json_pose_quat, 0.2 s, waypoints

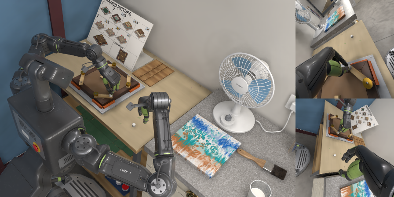R 330 -239 197, 0 0 -100, 49 87 0, 31, tips 15 24 124, 23 70 125, 6 70 125, -10 41 66, -21 39 59. L 410 65 73, 1 -2 -100, -27 96 -2, 0, tips 15 -41 124, 17 -52 126, 6 -43 71, -9 -40 63, -22 -39 57. Base. Camera -357 -825 1191, 55 46 -70, 70 -71 8
{"right": {"position": [0.330, -0.239, 0.197], "rotation": [0.002, 0.255, 0.967, -0.001], "gripper": 0.031, "thumb": [0.015, 0.024, 0.124], "index": [0.023, 0.070, 0.125], "middle": [0.006, 0.070, 0.125], "ring": [-0.010, 0.041, 0.066], "little": [-0.021, 0.039, 0.059]}, "left": {"position": [0.410, 0.065, 0.073], "rotation": [0.004, -0.134, 0.991, -0.008], "gripper": 0.000, "thumb": [0.015, -0.041, 0.124], "index": [0.017, -0.052, 0.126], "middle": [0.006, -0.043, 0.071], "ring": [-0.009, -0.040, 0.063], "little": [-0.022, -0.039, 0.057]}, "base": [0.000, 0.000, 0.000]}

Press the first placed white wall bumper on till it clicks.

{"right": {"rotation": [0.001, 0.255, 0.967, -0.002], "index": [0.024, 0.070, 0.125], "middle": [0.006, 0.070, 0.126], "little": [-0.022, 0.039, 0.059]}, "left": {"position": [0.407, 0.067, 0.055], "rotation": [-0.001, -0.132, 0.991, -0.001], "thumb": [0.016, -0.050, 0.121], "index": [0.018, -0.045, 0.123], "ring": [-0.010, -0.040, 0.062], "little": [-0.021, -0.039, 0.056]}}
